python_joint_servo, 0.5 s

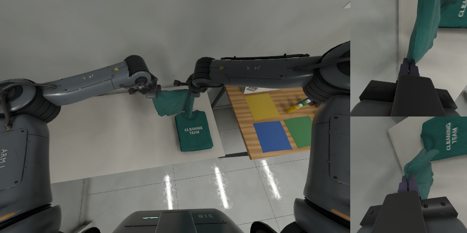R joints 109 18 -125 95 -54 -10 -104, 594 -106 478, 43 0 -90, -90 0 -43, 7. L joints 92 25 -101 92 -70 -21 65, 594 104 476, 42 0 -91, -91 0 -42, 7. Torso joints 741. Base. Camera 216 -2 1048, 36 -1 -93, -3 -100 0
right.servo_j([1.894, 0.318, -2.180, 1.662, -0.938, -0.167, -1.813])
right.gripper.move(0.007)
left.servo_j([1.612, 0.433, -1.762, 1.606, -1.217, -0.372, 1.139])
left.gripper.move(0.007)
torso.move(0.741)
base.move(0.000, 0.000, 0.000)

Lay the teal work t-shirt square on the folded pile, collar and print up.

right.servo_j([1.894, 0.318, -2.180, 1.663, -0.937, -0.168, -1.815])
right.gripper.move(0.005)
left.servo_j([1.612, 0.433, -1.762, 1.607, -1.218, -0.371, 1.142])
left.gripper.move(0.004)
base.move(0.009, -0.123, 0.065)
